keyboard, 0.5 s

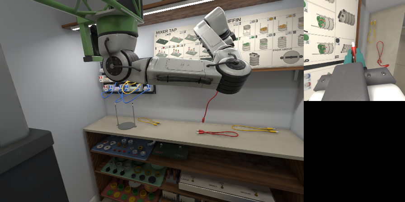R 432 -18 792, 58 71 41, -6 53 -84, 13. Base. Camera 476, -2 26 97, 100 7 0

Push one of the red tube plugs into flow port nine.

> x13 B -27 65 0.1
